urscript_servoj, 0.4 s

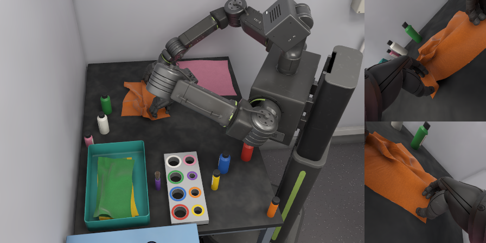R joints 95 35 -114 92 -111 36 -141, 595 -98 16, 0 0 -100, 85 52 0, 33, tips 13 17 104, 18 63 105, 4 62 105, -10 63 103, -23 65 92. L joints 109 9 -129 109 67 -76 137, 485 46 17, 0 0 -100, -85 -53 0, 33, tips 12 -17 105, 18 -62 105, 3 -62 105, -10 -63 102, -23 -64 92. Torso joints 610. Base. Camera -17 991 1107, 27 -63 -73, -91 -42 3
servoj([1.6525, 0.6120, -1.9950, 1.5986, -1.9374, 0.6278, -2.4580]) # right
rq_move(151) # right
set_thumb([0.013, 0.017, 0.104]) # right
set_index([0.018, 0.063, 0.105]) # right
set_middle([0.004, 0.062, 0.105]) # right
set_ring([-0.010, 0.063, 0.103]) # right
set_little([-0.023, 0.065, 0.092]) # right
servoj([1.9036, 0.1577, -2.2443, 1.9055, 1.1747, -1.3223, 2.3924]) # left
rq_move(151) # left
set_thumb([0.012, -0.017, 0.105]) # left
set_index([0.018, -0.062, 0.105]) # left
set_middle([0.003, -0.062, 0.105]) # left
set_ring([-0.010, -0.063, 0.102]) # left
set_little([-0.023, -0.064, 0.092]) # left
set_torso([0.610])
set_base([0.000, 0.000, 0.0000])

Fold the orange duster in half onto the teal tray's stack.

servoj([1.6374, 0.6066, -1.9976, 1.5844, -1.9467, 0.6164, -2.4576]) # right
set_little([-0.023, 0.064, 0.092]) # right
servoj([1.8966, 0.1566, -2.2478, 1.9006, 1.1691, -1.3195, 2.3933]) # left
set_index([0.018, -0.062, 0.106]) # left
set_base([0.000, 0.000, 0.0001])
